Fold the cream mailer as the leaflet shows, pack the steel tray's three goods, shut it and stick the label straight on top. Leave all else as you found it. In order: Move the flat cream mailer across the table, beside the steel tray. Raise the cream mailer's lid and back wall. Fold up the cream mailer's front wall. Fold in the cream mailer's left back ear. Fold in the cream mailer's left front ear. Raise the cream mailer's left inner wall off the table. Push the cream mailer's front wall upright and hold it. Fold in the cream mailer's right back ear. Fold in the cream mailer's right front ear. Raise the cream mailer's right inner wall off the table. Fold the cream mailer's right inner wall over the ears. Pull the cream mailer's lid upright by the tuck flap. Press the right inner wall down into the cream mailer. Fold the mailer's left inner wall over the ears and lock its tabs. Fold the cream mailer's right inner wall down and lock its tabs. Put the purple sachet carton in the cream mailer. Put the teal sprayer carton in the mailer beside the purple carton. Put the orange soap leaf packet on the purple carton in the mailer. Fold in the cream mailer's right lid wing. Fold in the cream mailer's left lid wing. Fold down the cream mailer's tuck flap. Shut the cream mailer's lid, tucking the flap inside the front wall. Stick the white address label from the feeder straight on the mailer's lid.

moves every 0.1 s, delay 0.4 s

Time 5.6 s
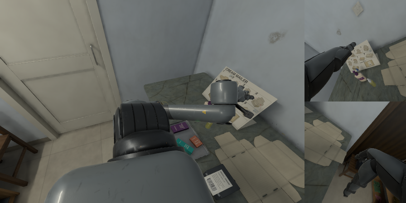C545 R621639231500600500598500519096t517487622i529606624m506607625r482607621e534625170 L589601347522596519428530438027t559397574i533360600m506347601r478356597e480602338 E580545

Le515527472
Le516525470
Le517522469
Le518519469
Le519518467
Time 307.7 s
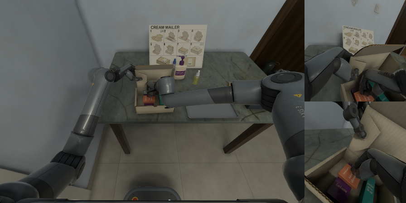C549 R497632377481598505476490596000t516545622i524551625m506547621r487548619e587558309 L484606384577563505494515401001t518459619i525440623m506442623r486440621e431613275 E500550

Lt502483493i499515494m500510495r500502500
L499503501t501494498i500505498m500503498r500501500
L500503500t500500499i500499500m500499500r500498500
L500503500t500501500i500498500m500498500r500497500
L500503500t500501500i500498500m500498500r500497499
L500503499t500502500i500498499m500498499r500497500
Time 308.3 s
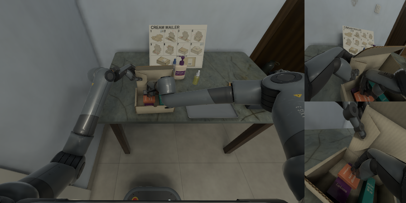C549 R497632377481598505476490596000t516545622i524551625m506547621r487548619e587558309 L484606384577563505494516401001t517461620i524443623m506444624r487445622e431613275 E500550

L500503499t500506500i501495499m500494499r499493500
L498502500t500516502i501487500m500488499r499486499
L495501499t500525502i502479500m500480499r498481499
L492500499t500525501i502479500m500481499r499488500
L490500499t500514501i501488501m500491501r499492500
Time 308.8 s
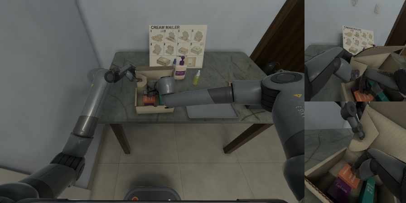C549 R497632377481598505476490596000t516545622i524551625m506547621r487548618e587558309 L484606382577563505494515401011t517465621i525437623m506438624r486440622e431614273 E500550

L489500499t500501501i500501501m500500502
L489499499t500495501i499507501
L484495501i499507500
L477490503t500497500m500501500e492497502
L474488504i500501500r500501500
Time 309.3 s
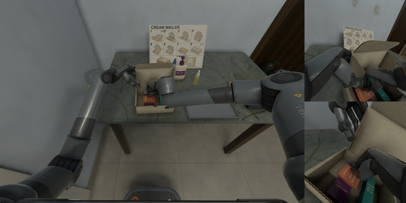C549 R497632377481598505476490596000t516545622i524551625m506547621r487548618e587558309 L480606380577564505494515401062t517493623i527412624m506417624r485421621e428614272 E500550

L475488505t500491499i500504500m500503499r500499500
L484493504t500499500i500501500m500500499r500499500
hold
Lm500499500
Li500499500
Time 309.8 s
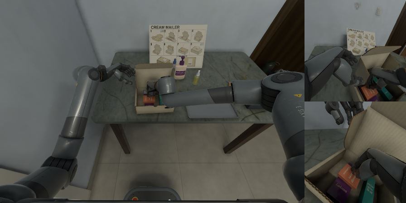C549 R497632377481598505476490596000t516545622i524551625m506547621r487548619e587558309 L471601380577563505494515401051t517487624i527420625m506420625r484420621e425613272 E500550

hold
hold
R502519498495501501500 L500485513499499511500
R502519499492501501500 L500467523498499523500
R502519499489500501500 L500460526497498527500
R503519498488500501500 L501462526497497527500
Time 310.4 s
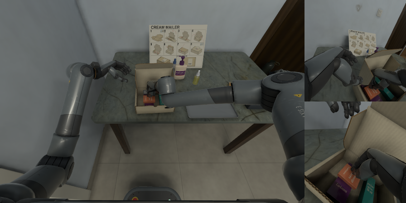C549 R497632377481598505476490596000t516545622i524551625m506547621r487548618e587558309 L467599380577563505494515401049t517486624i527420625m506420624r484419621e423612273 E500550

R503520498489501501500 L509468525498497526500
R503520497491501500500t506531482 L520475523498498525500
L534485522498498523500
R503520496496500501500 L544494521498498522500
L548498519499499519500
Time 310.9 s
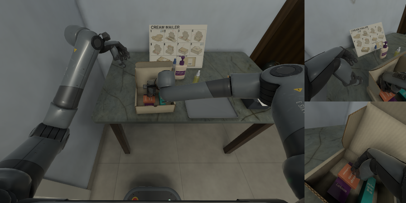C549 R497632377481598493476502597000t516545622i524551624m506547622r487548618e584554310 L466582390544590503492508401049t517486624i527420625m506420624r484419621e420595292 E500550

L548501516499499515500
Ri498479489m500494497 L546504511500499509500
Rt504525487i499484492m500497499 L545506506
Rt503517491i499488495m500499500 L543508504
Rt501509495i499493497m500502501 L540507504500501499500
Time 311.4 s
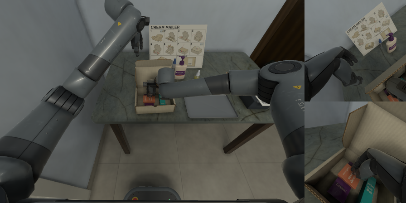C549 R496632377481598489476506597000t516545622i524551624m506547622r487548618e582552311 L485575400505600500494500400049t517486624i527420625m506420624r484419621e434573309 E500550

Rt500502498i500498500m500504503 L524505504
Rt500498499i500501500m500506503 L508503503
Rt500498499 L500503503
Ri500502500
Rm500506504 L501503502
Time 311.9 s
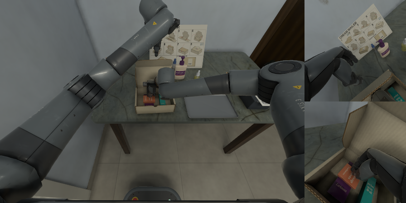C549 R496632377481598489476506597000t516543622i524551624m506547622r487547618e582552311 L508577402500600500494500400049t517486624i527420625m506420624r484419621e453564313 E500550

L503507496500499500500
L505511491
L503509488499498500500
L501506486499496500500
L501505486
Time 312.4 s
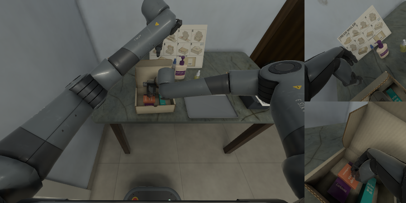C549 R497632377481598489476506597000t517539621i524551624m506547621r487547618e582552311 L509577402501600500494500400049t517486624i527420625m506420624r484419621e454564313 E500550

L501506487
L501507487499499500500t500502500
Ri500501501 L501509487
Rm500507504 L501511488498500500500t500504500
L501514491497500501500t500505500
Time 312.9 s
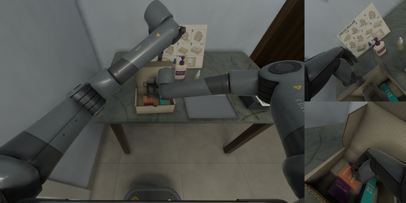C549 R497632377481598490476506597000t517539621i524551624m506547621r487547618e582552311 L510580393501600500498500400048t517484624i527420625m506420624r484419621e452571311 E500550

L501517495494500501500t500507500
Ri500501500 L501520498491500500500e501500500
L500523503487500500500t500508500e502491504
L499524508484500501500e506482507
L499524513481500501500e512472508
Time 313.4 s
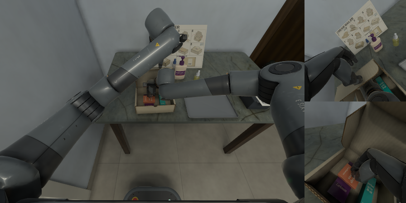C549 R497632377481598490476505597000t517539621i524550625m506547622r487548618e583552311 L510585386500600498499498400046t517483623i527420625m506420624r484419621e449577309 E500550

L499521515480500500500e521468507
L499514511488500500500t499500501
L500507506496500500500t499497501
Lt499495501
Lt499494500
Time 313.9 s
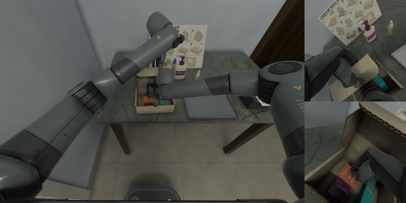C549 R497632377481598490476505597000t517539621i524551624m506547622r487547618e582552311 L510596387500594465499465406055t517492623i527420625m506420624r484419621e456566312 E500550

Lt499494500
Lt499494500
Ri500500501 Lt499494500
Lt499493499
hold
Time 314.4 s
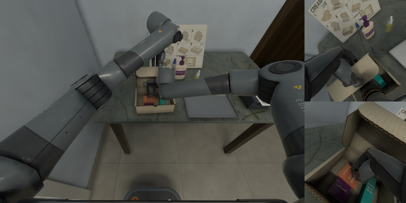C549 R497632377481598489476506597000t517539621i524551624m506547621r487547618e582552311 L510596388500592462499462408054t517490624i527420625m506420624r484419621e458564313 E500550

Ri500501500
Rt500501500 Lt500495500
Lt500496500
R503519496 L500503503498500500500
R503518496499501501500 L500503503496500500500
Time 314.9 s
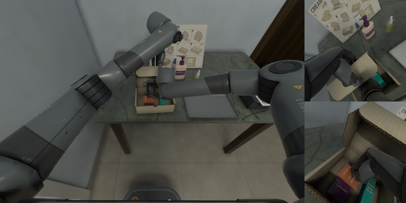C549 R497632377481598489476506597000t516539621i524550625m506547621r487547618e582552311 L510596388500592462499462408049t516486623i527420625m506420624r484419621e458564312 E500550

R503516496501501501500 L501503503495499500500t500497500
R503515496501500501500e504508498 L501503502494499500500
R502514497501500501500e502506499 L501503502494500500500t500498500
R502513497501501501500 L501503501494500500500e512485500
R502512497501501501500 L503505499493500500500e515481499
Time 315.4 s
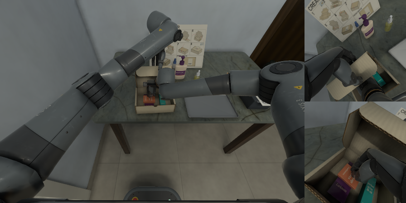C549 R497632377481598490476505597000t517539621i524550624m506547622r487547618e583552311 L511597387500591458500458409049t517485623i527420625m506420624r484419621e459562312 E500550

R502511497501500501500i500499500 L506513495491502502500e527472494
R502509497502500501500 L501506499494500501500t502498500
R502504497504500502500 L497492507499497499500
R501498498506500502500m500505503 L498494506r500501500
R500497499505500501500 Lt502496500e512491495
